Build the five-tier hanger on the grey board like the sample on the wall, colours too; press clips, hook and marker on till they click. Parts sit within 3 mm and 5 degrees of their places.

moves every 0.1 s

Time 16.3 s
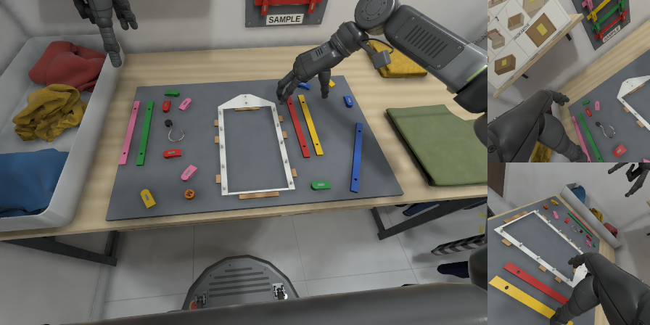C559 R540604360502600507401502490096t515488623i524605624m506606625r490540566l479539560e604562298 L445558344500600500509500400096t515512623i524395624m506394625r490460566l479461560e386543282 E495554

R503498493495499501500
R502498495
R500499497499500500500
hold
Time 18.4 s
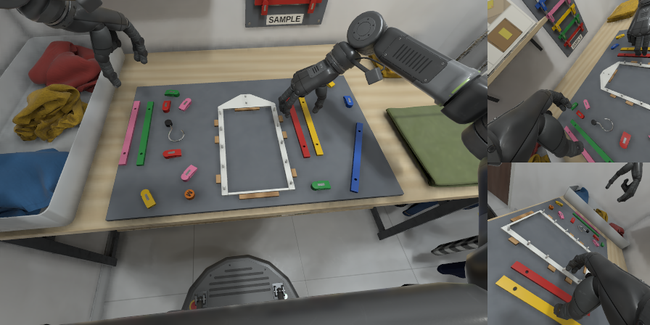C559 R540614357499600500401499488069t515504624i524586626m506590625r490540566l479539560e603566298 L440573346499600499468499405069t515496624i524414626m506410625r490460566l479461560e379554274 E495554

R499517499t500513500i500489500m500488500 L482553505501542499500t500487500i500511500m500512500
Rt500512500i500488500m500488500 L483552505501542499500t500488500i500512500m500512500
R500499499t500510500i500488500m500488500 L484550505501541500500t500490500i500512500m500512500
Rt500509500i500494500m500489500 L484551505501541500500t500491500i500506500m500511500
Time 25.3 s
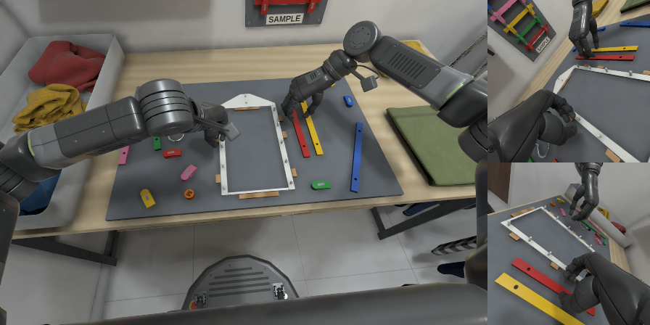C559 R540619357499600500401499488027t515526624i524568625m506568625r490540566l478539560e603568298 L483612330499600500462499408016t515468624i524438625m506437625r490460564l479461559e398580286 E495554

L499493499i500492500r500500502l500500502
L500494499r500500502
L500496499501500499500r500500502
hold
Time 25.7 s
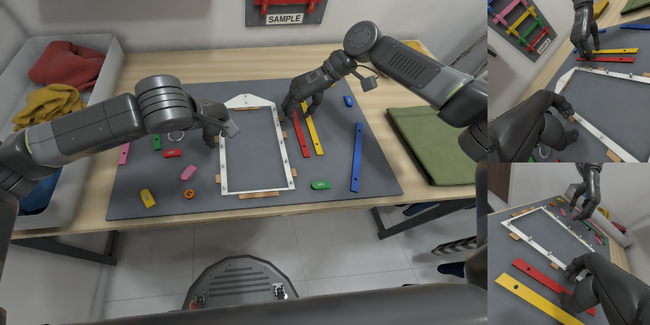C559 R540619357499600500401499488027t515526624i524568625m506568625r490540566l478539560e603568298 L483611330500600500462500408027t515474624i524432625m506432625r490460566l479461560e398579287 E495554

hold
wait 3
L498500499
hold
hold
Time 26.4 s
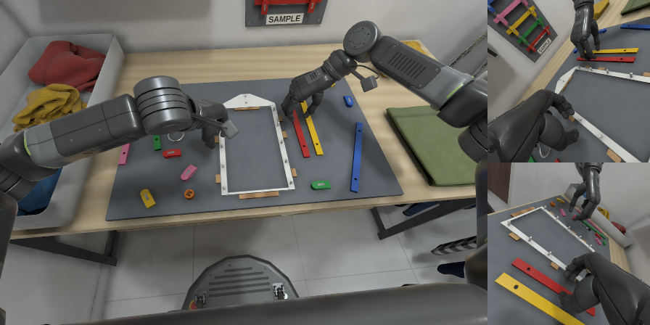C559 R540619357499600500401499488027t515526624i524568625m506568625r490540566l478539560e603568298 L482611330500600500462501408027t515474624i524432625m506432625r490460566l479461560e398580286 E495554

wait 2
Lt500504501i500494501m500504498
Lt500515502i498482502m499516486
Lt500528501i496470500m499523469
Lt500532498i493469497m500519458
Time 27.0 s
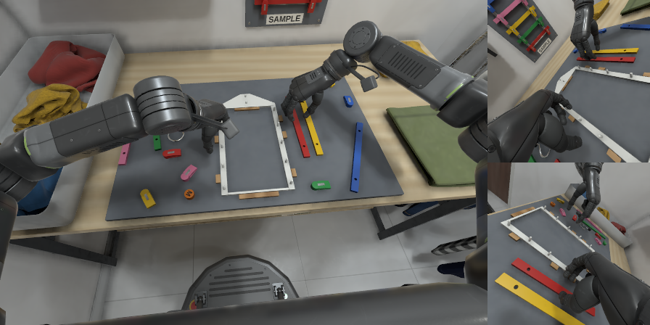C559 R540619357499600500401499488027t515526624i524568625m506568625r490540566l478539560e603568298 L482611330500600500462500408048t515494626i521409627m505452603r490460566l479461560e398580286 E495554

Lt500524497i493479496m501508465
Lm501502483
Lt500505499m500501494
Lm500500497
hold
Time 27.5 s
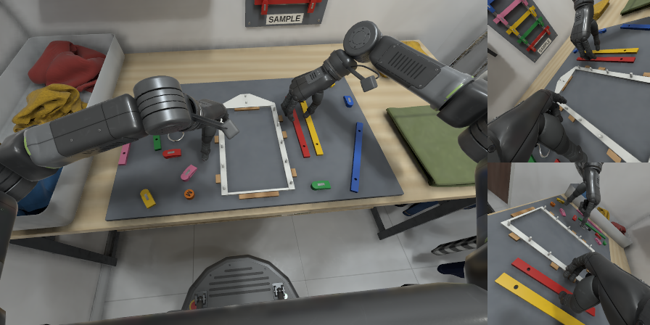C559 R540619357499600500401499488027t515526624i524568625m506568625r490540566l478539560e603568298 L482611330500600500462500408071t515512623i515394624m506457576r490460566l479461560e398580286 E495554

hold
L492499503500503500500t500496501i500510502
L483500508500508500500t500491501i500516501
L468502518499515500500t500489501i500516497
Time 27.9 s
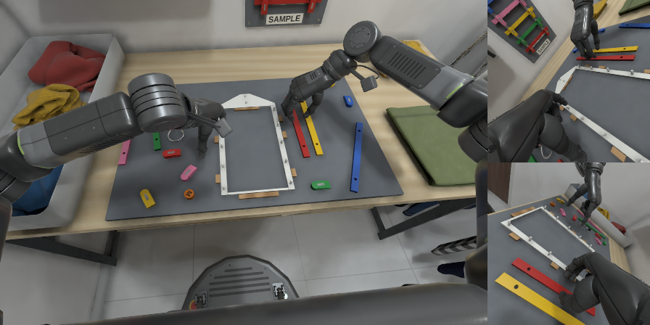C559 R540619357499600500401499488027t515526624i524568625m506568625r490540566l478539560e603568298 L479611331500600500457500410063t515508624i515404625m506456575r490460566l479461560e395579284 E495554

L456503526499522500500t500488500i500512491
L445503533500526500500t500489495i500512483
L442502535501528499500t500488488i501511486
L441502536501529499500t501488483i501510491
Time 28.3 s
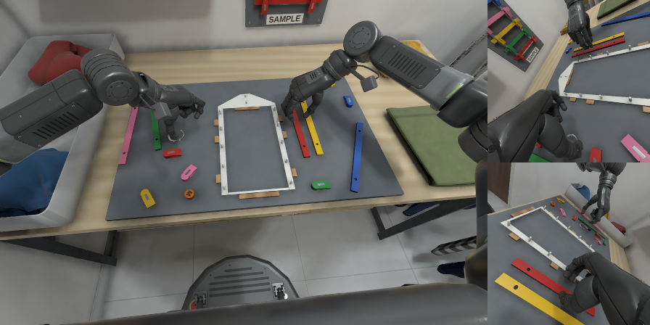C559 R540619357499600500401499488027t515526624i524568625m506568625r490540566l478539560e603568298 L460613344500600499430499429038t515492620i516422610m506456575r490460566l479461560e384575276 E495554

L442502536501530500500t501491486i502510498
L445502534501529500500t501489492i501505500
L450503530501526500500t501489497i501505500
L463508521500519500500t500498499m500500499r500500499l500500499
